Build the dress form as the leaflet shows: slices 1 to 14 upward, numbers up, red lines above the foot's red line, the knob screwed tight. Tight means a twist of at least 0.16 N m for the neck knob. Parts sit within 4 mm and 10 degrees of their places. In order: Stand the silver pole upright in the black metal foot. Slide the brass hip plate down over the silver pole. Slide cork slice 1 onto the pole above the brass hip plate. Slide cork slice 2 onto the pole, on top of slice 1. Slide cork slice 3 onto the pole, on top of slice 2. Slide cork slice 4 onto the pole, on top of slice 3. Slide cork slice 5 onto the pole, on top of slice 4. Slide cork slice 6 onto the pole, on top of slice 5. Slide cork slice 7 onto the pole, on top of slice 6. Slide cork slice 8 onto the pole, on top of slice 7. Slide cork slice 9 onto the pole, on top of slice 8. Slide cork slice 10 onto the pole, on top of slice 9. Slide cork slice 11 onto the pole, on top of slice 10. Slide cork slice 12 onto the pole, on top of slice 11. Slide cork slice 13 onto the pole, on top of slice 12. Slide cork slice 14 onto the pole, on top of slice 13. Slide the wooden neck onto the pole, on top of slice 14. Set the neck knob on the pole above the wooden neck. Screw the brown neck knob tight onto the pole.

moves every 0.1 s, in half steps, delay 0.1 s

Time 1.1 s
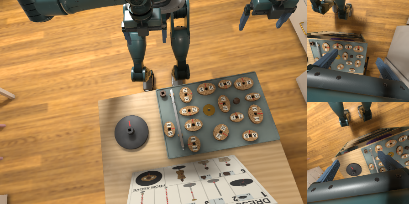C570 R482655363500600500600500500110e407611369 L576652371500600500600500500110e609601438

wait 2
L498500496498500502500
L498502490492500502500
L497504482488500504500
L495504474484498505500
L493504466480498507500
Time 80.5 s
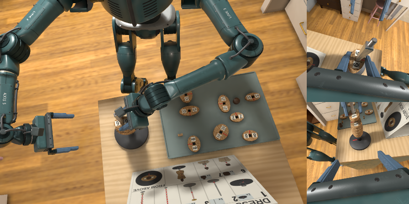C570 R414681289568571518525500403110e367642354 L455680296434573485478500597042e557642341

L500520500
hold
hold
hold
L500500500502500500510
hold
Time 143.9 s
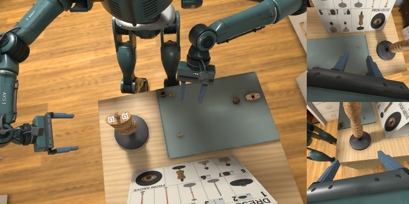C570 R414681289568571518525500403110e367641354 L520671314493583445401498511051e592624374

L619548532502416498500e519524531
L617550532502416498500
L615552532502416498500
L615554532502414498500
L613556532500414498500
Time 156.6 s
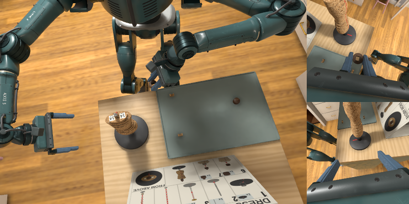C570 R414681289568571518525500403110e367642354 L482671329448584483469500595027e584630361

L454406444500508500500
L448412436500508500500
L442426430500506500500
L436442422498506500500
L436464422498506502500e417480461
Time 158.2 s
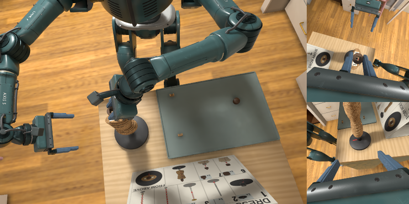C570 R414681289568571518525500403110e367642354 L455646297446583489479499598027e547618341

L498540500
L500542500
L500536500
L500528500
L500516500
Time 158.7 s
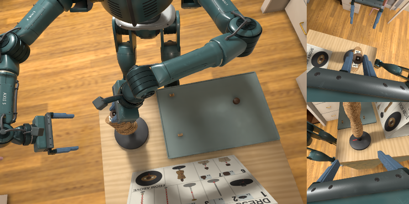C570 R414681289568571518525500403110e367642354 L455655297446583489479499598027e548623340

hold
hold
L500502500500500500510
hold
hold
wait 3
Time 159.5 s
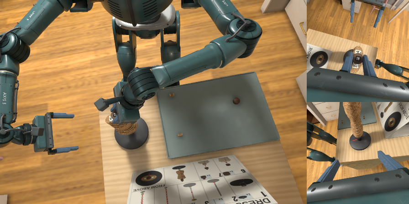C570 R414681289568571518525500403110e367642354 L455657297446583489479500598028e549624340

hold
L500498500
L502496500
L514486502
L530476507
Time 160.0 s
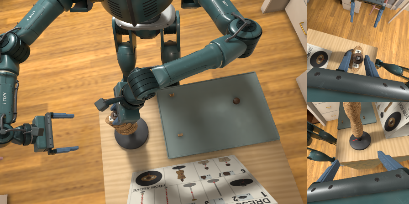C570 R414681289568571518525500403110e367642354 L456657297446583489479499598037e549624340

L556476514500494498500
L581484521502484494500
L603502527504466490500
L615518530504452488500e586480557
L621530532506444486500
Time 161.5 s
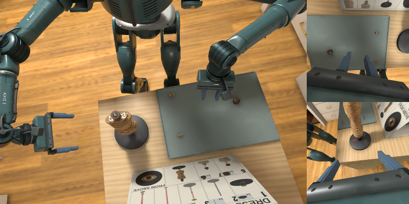C570 R414681289568571518525500403110e367642354 L538683319498598480400498502037e595628378

L601570529516438503500
L597572529516438505500
L591574529516442505500
L577568523512450506500
L559560518510460506500
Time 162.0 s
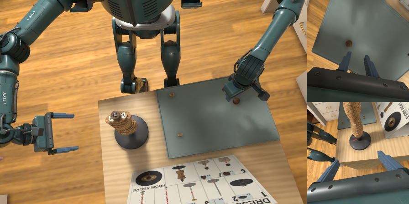C570 R414681289568571518525500403110e367642354 L564702327501600496415499448037e601637392

L540548511506478502500
L522536507502492500500
L508518502
L502504500
hold
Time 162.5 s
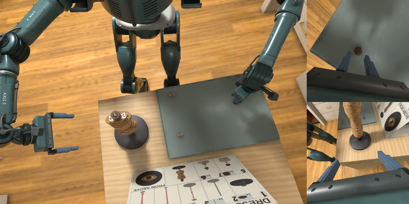C570 R414681289568571518525500403110e367642354 L572712329499600500424499435037e602639395

hold
L498522500
L498544500
L500550500
L500544500
L500526500
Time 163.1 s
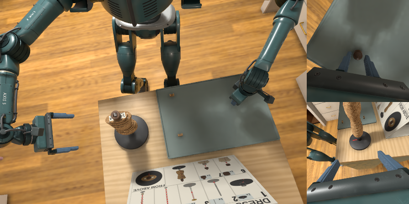C570 R414681289568571518525500403110e367642354 L572720329499600500424499436037e602640393

hold
hold
hold
L500500500498500500480
hold
L500500500
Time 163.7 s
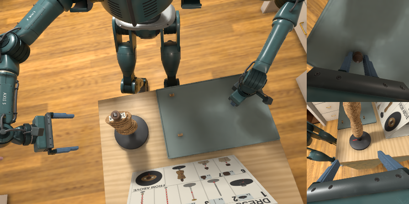C570 R414681289568571518525500403110e367642354 L572722329499600499424499436027e601641393

hold
L500488500
L498470500
L490446496500500500490
L478424493
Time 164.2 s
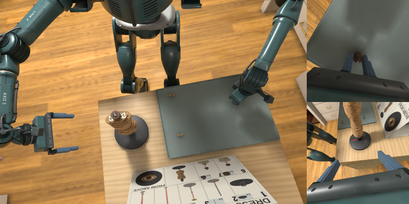C570 R414681289568571518525500403110e367642354 L571718329499600499423499436025e602640394

Re498500500 L462408491502494500500e496478490
L448398486502486500500
L435396480500480500500
L423402477500476500500
L415408475500472500500
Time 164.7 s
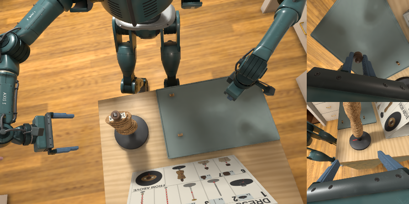C570 R414681289568571518525500403110e367642354 L558692325499600499431499427025e600635389

L411412475502470500500
L407416475502470502500e456446431
L403422473500470502500
L401426471498468500500
L399430471500468500500
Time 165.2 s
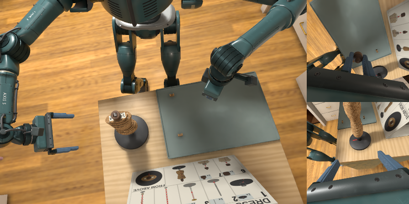C570 R414681289568571518525500403110e367642354 L533669318499600499454499411025e590622371

L395434469500468500500
L393438469500468500500
L391442468498468502500
L389446468498468502500e403454457
L387450468500468500500e393456463
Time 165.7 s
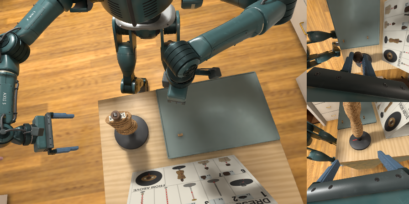C570 R414681289568571518525500403110e367642354 L504652310499600500482500402025e568609354

L385456468500468500500
L383464466498470500500
L381472466498470502500
L389484468498476502500
L403496471498484500500
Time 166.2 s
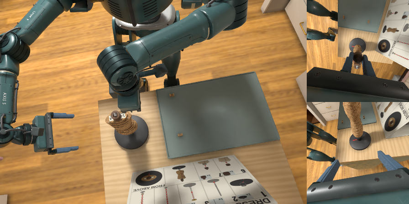C570 R414681289568571518525500403110e367642354 L472642302499600501511501401025e535601345

L425506476500490500500
L446512484
L470510491
L488504496
hold
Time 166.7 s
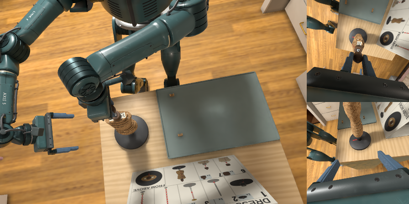C570 R414681289568571518525500403110e367642354 L456643298499600501517501401025e513604344

hold
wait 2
L502518498
L502534498
L502538498
L500530500
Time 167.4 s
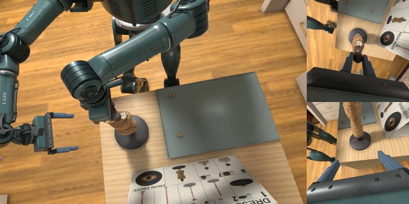C570 R414681289568571518525500403110e367642354 L456647297499600501517501401025e514606344

L500526500
L500522500500508500500
L500512500500548500500
L500506500500592500500
L500506500500612500500
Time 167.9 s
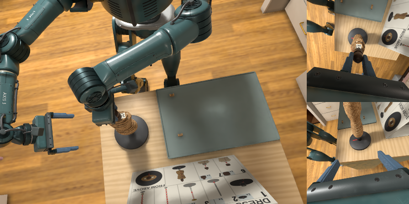C570 R414681289568571518525500403110e367642354 L457652297499600500503500400025e516608342

L500506500500616500500
L500506500500618500500
L498506500500618500500
L498506500500618500500
L500506500500618500500
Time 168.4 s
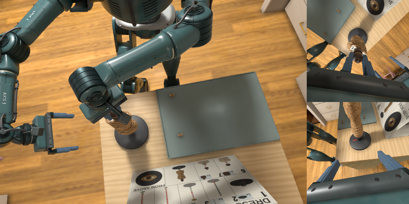C570 R414681289568571518525500403110e367642354 L457652297498600500414499449025e517611341

L500506500500618500500
L500506498500618500500
L500506498500618498500
L500506500500618498500
L500506500500616500500
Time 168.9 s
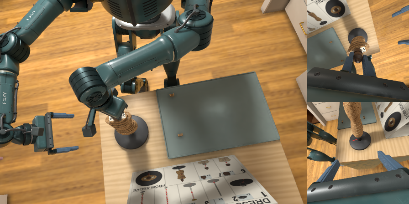C570 R414681289568571518525500403110e367642354 L457652297498600500415499552025e517613340

L500506500500616500500
L500506498500618498500
L500506498500618498500
L500506498500618498500
L500506500500618500500
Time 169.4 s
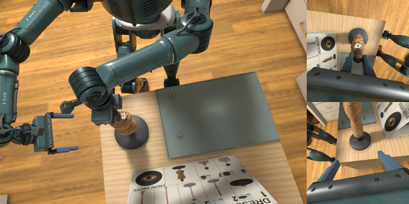C570 R414681289568571518525500403110e367642354 L457652297498600500506500600025e517615339

L500506500500618500500
L500506500500618498500
L500506498500616498500
L500506498500616500500
L500506500500618500500
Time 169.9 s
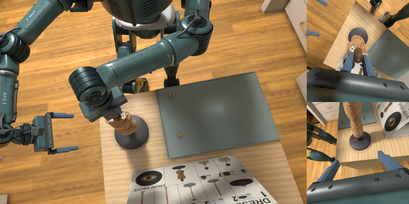C570 R414681289568571518525500403110e367642354 L457652297498600500591502542025e517617339

L500506500500618498500
L500506500500618498500
L500506498500610498500
L500506498500570498500
hold
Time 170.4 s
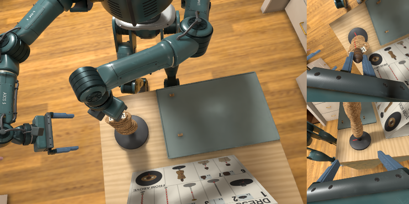C570 R414681289568571518525500403110e367642354 L457652297498600500581501441025e517618338

hold
hold
L500506500502502500511
hold
hold
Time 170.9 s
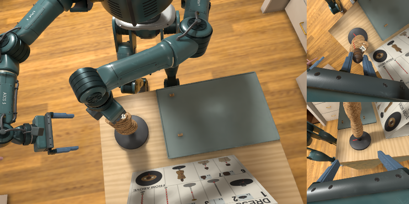C570 R414681289568571518525500403110e367642354 L457653297498600500573502432032e516618338

hold
L500498500498474500500
L500494500500430500500
L500494500500398500500
L500498500500388500500
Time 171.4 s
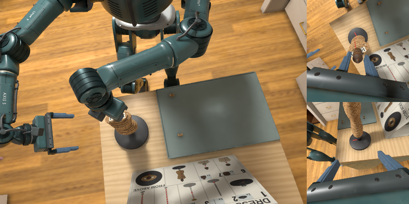C570 R414681289568571518525500403110e367642354 L457653297498600500592502460036e516618338

L500500500500386500500
L500500500500386500500
L500500500500388500500
L500500500500388500500
L500500500500386500500
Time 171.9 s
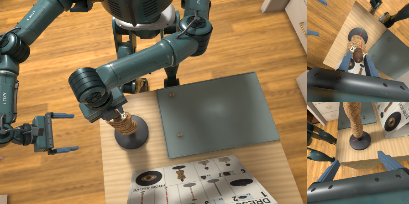C570 R414681289568571518525500403110e367642354 L457653297499600500580501560036e516617339

L500500500500386500500e502488504
L500500500500388500500
L500500500500388500500
L500500500500386500500
L500500500500386500500
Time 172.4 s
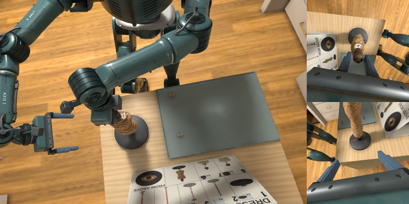C570 R414681289568571518525500403110e367642354 L457653297499600501487499599036e516615339

L500500500500386500500
L500500500498386500500
L500500500498386500500
L500500500500388500500
L500500500500388500500
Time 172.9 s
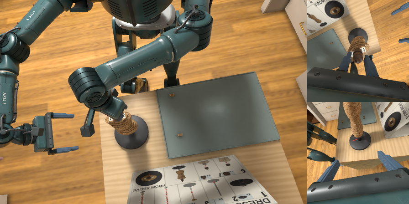C570 R414681289568571518525500403110e367642354 L457653297499600500407499537036e517613340

L500500500500388500500
L500500502500386500500
L500500500500386500500
L500500500500386500500
L500500500500388500500e500484508
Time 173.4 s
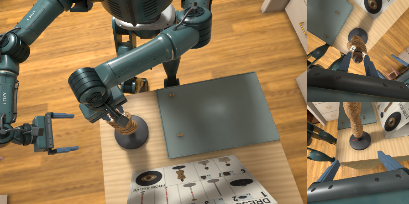C570 R414681289568571518525500403110e367642354 L457653297499600500422499437036e516611341

L500500500500388500500
L500500500500386500500
L500500500500412500500
L500500500500458500500
hold
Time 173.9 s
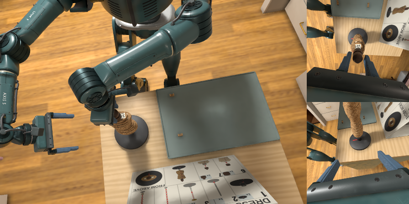C570 R414681289568571518525500403110e367642354 L457653297499600500502500400036e516608342

L500500500
L500500500500500500500
hold
hold
L500500500500500500482
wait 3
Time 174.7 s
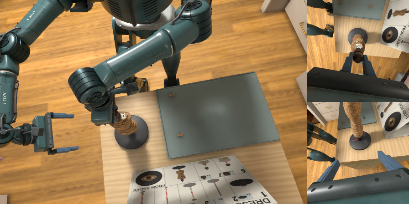C570 R414681289568571518525500403110e367642354 L456653297499600500504501400026e516608342

hold
hold
L500500500500526500490
L500500500500572500500
L500500500500602500500
L500500500500612500500
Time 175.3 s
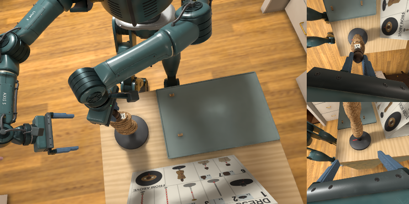C570 R414681289568571518525500403110e367642354 L456653297499600500470500405025e516609342

L500500500500614500500
L500500500500614500500
L500500500500614500500
L500500500500614500500
L500500500500614500500
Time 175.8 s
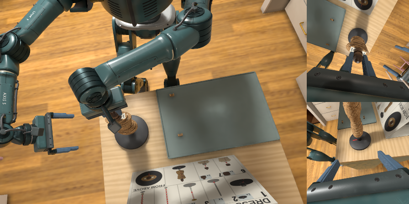C570 R414681289568571518525500403110e367642354 L457653297499600500402499480025e516612341

L500500500500614500500
L500500500500616500500
L500500500500614500500
L500500500500614500500
L500500500500614500500
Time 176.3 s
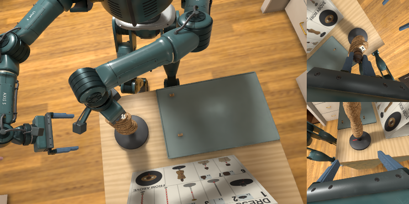C570 R414681289568571518525500403110e367642354 L457653297498600500435499576025e517614340

L500500500500614500500
L500500500500614500500
L500500500500614500500
L500500500500616500500
L500500500500616500500
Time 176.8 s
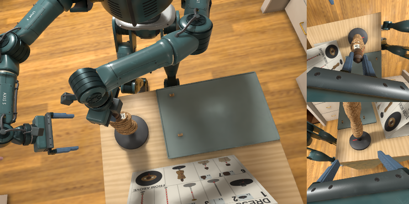C570 R414681289568571518525500403110e367642354 L457653297498600501535500594025e516616339

L500500500498614500500
L500500500498614500500
L500500500500614500500
L500500500500614500500
L500500500500614500500
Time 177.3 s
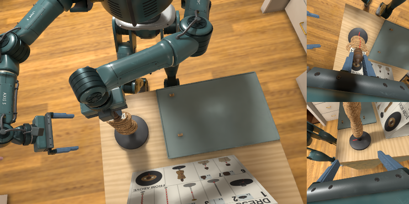C570 R414681289568571518525500403110e367642354 L457653297498600500599502515025e517617339

L500500500500614500500
L500500500500614500500
L500500500500590500500
L500500500500544500500
hold
